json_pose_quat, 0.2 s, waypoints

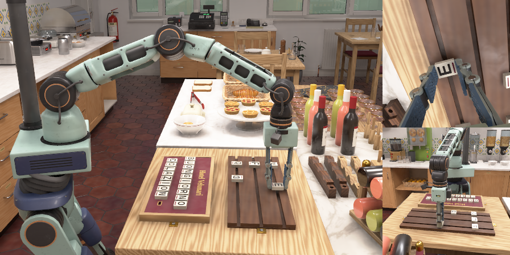R 650 -208 36, 0 0 -100, -96 29 0, 35. Base. Camera 131 -1329 629, 21 92 -33, 97 -22 -1
{"arm": {"position": [0.650, -0.208, 0.036], "rotation": [0.001, 0.595, -0.804, 0.002], "gripper": 0.035}, "base": [0.000, 0.000, 0.000]}

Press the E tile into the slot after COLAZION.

{"arm": {"position": [0.646, -0.208, 0.054], "gripper": 0.026}}
